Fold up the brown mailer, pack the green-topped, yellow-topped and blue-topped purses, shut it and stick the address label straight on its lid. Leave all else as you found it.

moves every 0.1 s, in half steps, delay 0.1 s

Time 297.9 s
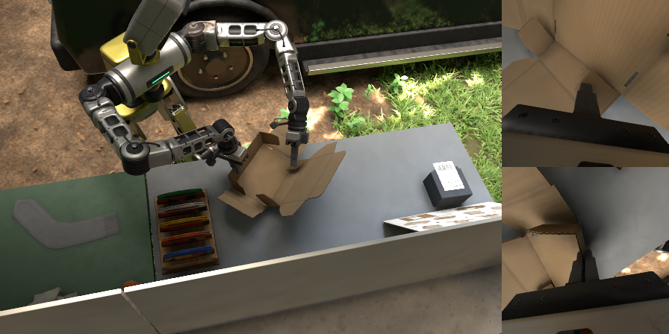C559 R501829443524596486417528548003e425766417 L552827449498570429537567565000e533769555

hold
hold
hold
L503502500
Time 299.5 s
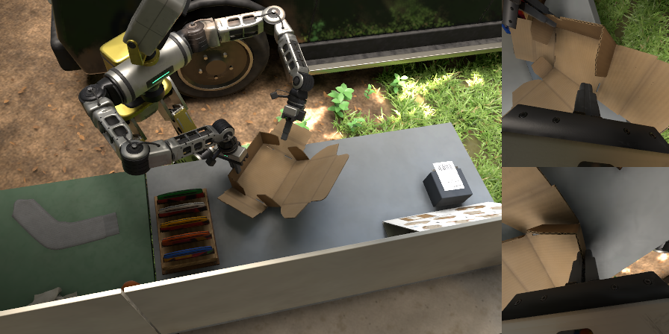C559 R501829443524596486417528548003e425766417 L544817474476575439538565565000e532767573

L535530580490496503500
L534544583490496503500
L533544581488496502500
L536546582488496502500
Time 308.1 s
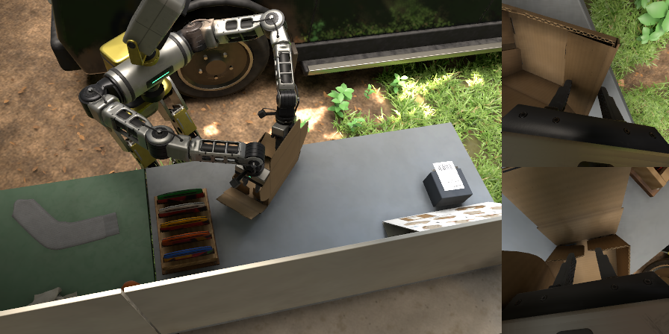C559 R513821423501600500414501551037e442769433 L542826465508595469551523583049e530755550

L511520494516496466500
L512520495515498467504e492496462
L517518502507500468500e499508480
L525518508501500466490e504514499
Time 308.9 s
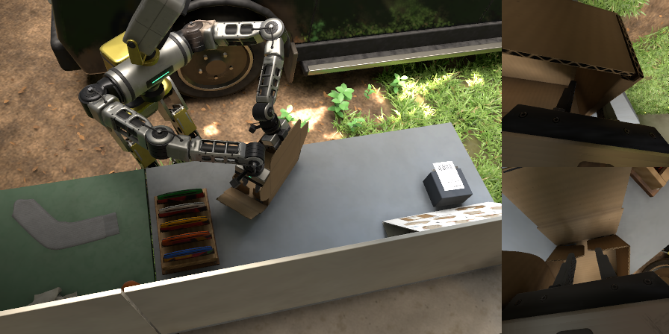C559 R513821423501600500414501551037e442769433 L549831466552581474552493585035e531758545

L509496505494498502500
L508496506498498504490
L505496503500498503490
L505496503500498503492
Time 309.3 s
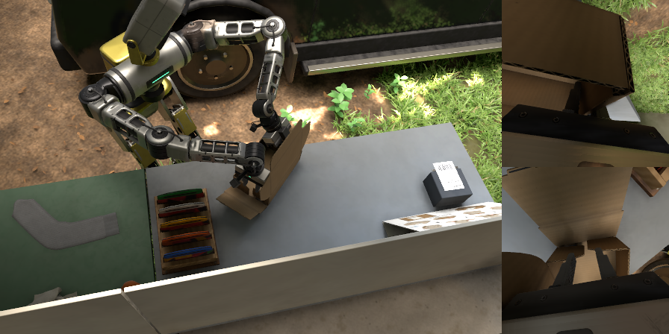C559 R513821423501600500414500551037e442769433 L550830466550581469553500585014e531759550

L503498500500498500493
L503502500502498499494
L502514499502498499495
L502528499500498500497
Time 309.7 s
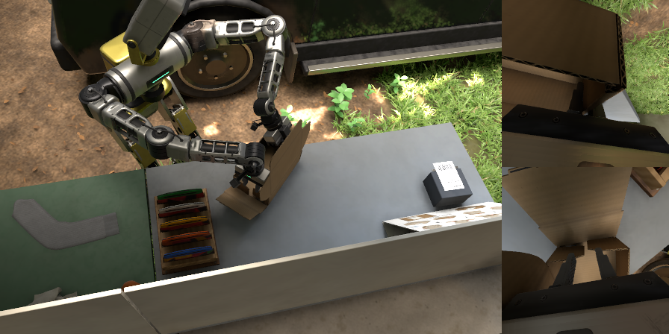C559 R513821423501600500414500551037e442769433 L550830467550581469553500585009e531759550

L500538497
L500548497
R500516500500500503500 L499554498503498503504
R500516500 L500552500
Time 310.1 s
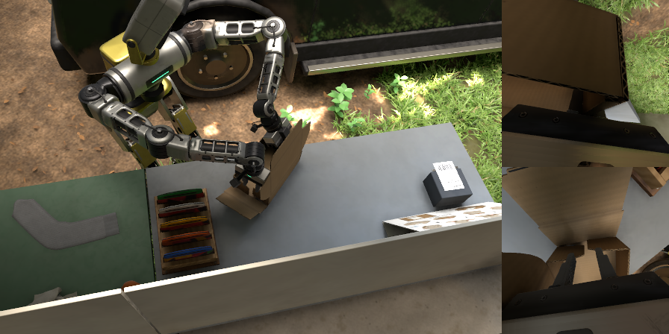C559 R513821424501600500414501551037e442769433 L550833466551580468553500585010e532761549

L500550500
hold
hold
R510482500495504491500 L502524499
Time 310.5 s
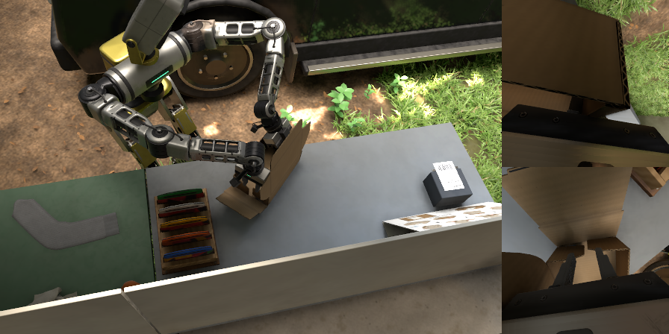C559 R513821424501600499414501551038e442769434 L550834467549581469553501585010e532762549

R523452497488508479500 L502506499500498497490e498496494
R537444485482506471500 L500502497
R545462476482502471511
R550476472482500471500
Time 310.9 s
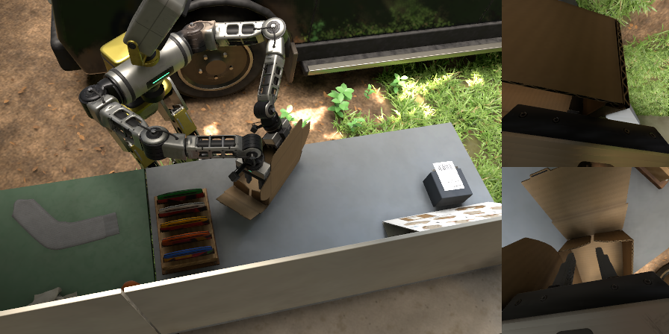C559 R518814422513599491417516553038e438765430 L550834466549581470552500585009e532761549

R550478472482500471521
R550478472482500471500e496488498
R545478476484502471532 L504504499500504497500
R519478492496516483500 L529504497502516499500
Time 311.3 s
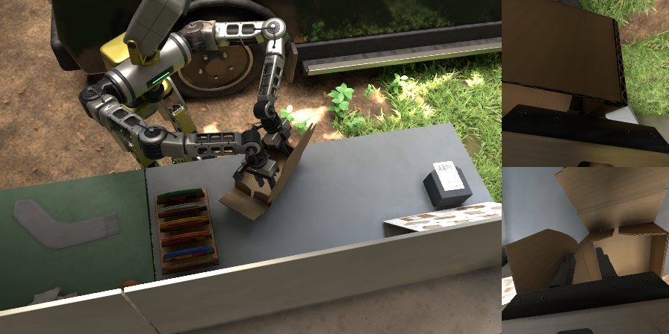C559 R528809417533592478423540549052e438763430 L550833466550581470551501586009e532761549

R492482512508528494500 L555504494502530499500
R479484525514532499500 L569504493500536497500
R474486529517534499495 L570504491499534498500
R476488527518534500500 L571504488499532498500
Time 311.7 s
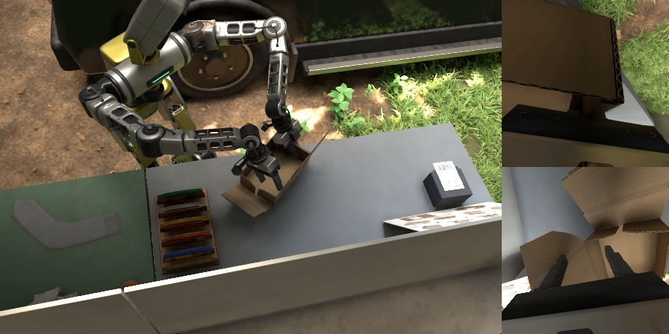C559 R528804419536590475437543565069e436759429 L562833464543582462566500575009e532763553

R477488529517532502500 L572504487499532498500
R477488532517532502500 L569504487497532497500
R476486530518534500494 L563502485497530497500
R477486529518534500500e493482501 L541502490497520497500
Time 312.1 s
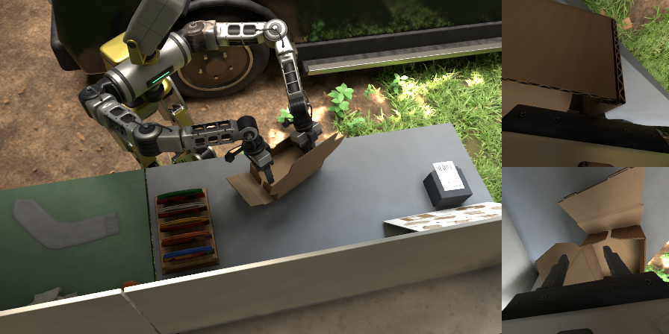C559 R523801426530593478456534583059e435757428 L576834462533582453582500558009e533768551

R477488529517532502500
R476486530517532502500
R479486531518532500494
R479488528518532500500
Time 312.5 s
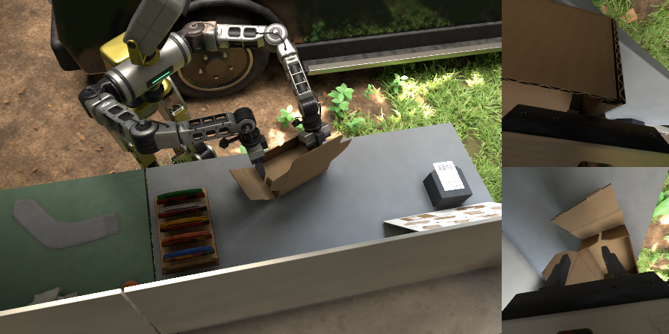C559 R518798432525595484479522595053e433754428 L579833461531582451585500553009e533769551

R478488526517532499500
R475492513514534499500
R474498500514534499493 L503504500
R473504489513534497500
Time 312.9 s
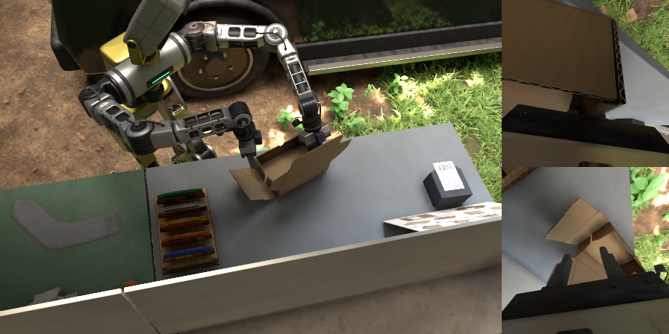C559 R512796436523597489503510599046e430753425 L579833461531582451585500553009e533769551

R469506481513534497495e468496474
R469508479513534497500
R472506479512534495495
R471508477512534495500
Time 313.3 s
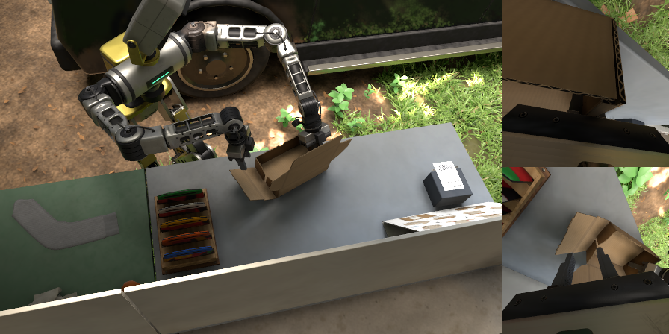C559 R506797432524597493529500596036e423753419 L579833461531582451585500553009e533769551

R469508479512534495495
R471508480512534495500
R472508479512534495491
R472512479513534497500
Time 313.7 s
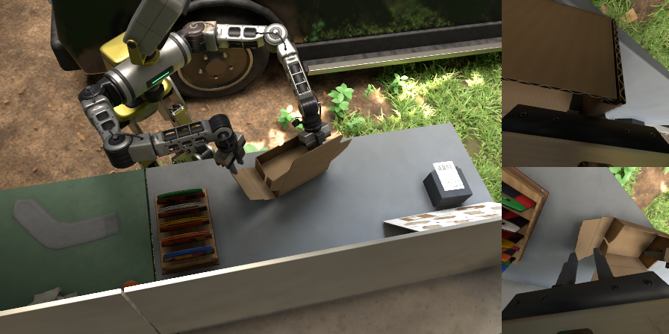C559 R500798428525597495550492586031e417754415 L579833461531582451585500553009e533769551

R472520479513534497500e465504482
R475536482513534494500
R475550485513534494500
R476562486513534494500
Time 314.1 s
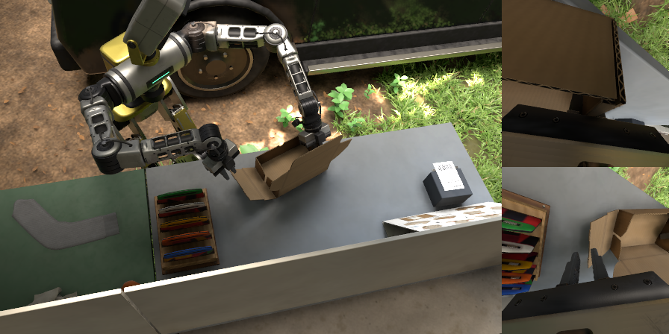C559 R493804424528596497572481567022e407757409 L579833461531582451585500553009e533769551

R479560487513530494500
R487538490507518496500
R495514497
R501502502500500500500
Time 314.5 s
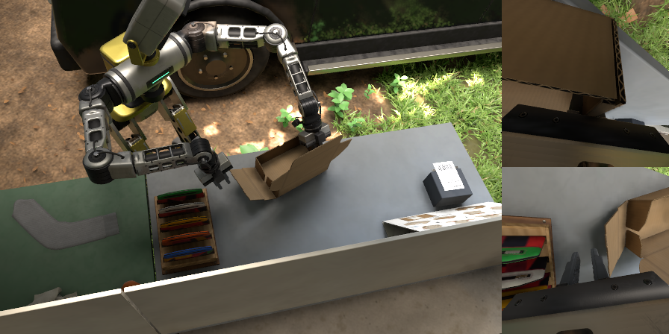C559 R490814421531595499582474551022e402762407 L579833461531582451585500553009e533769551

hold
hold
hold
R516514497502500499500
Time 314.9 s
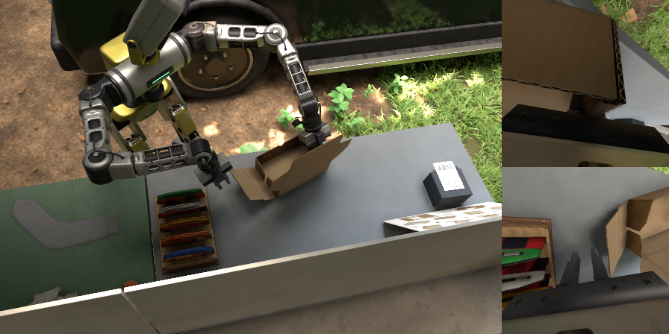C559 R490814422531595499582474551022e402762407 L579833461531582451585500553009e533769551

R533528496503498495500
R537534501503498495500
R535526505505500493500
R539506510507500486500
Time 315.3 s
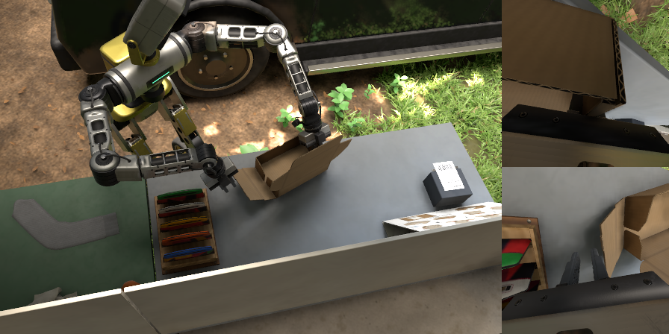C559 R496820421534594502580470551022e406765407 L579833461531582451585500553009e533769551

R546482512512500480510
R553474514514500476500e507506502
R554474515515500475507 Le500496500
R553480521517500476500
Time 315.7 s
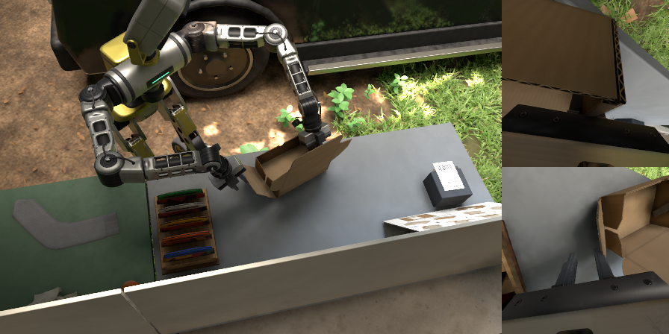C559 R508816425550586511574451547039e409768408 L579834461531582451585500553009e533768551

R553486527513500479505
R551490531512500483500
R551490531510500484500
R548490530507500486500
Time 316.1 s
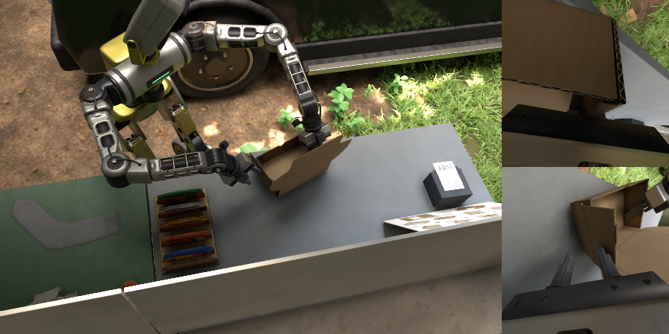C559 R517813430560578518567439542044e412771409 L579833461531582451585500553009e533768551

R548492530507500489506
R543502527505500491500
R536516522504500492516
R531526519502500496500
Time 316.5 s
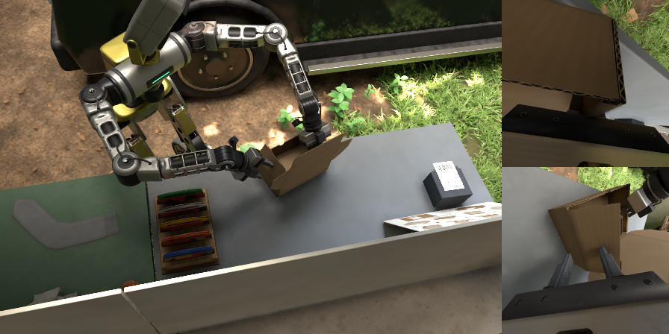C559 R528814436566572522561431539065e420776413 L579833461530581450585501553009e533768551

R528532518498500504508e531506519
R523540515493500511500e537500524
R519542513488500517500e541496531
R511534507482502522500e544486534
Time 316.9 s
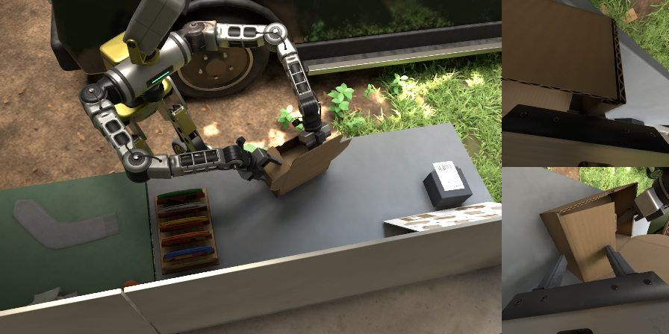C559 R532820439563575520564435541073e425776416 L579833461531582451585500553009e533768551

R506520501478504523491e539474535
R502512496475506523500
R502512493472506523491
R502512493471506521500
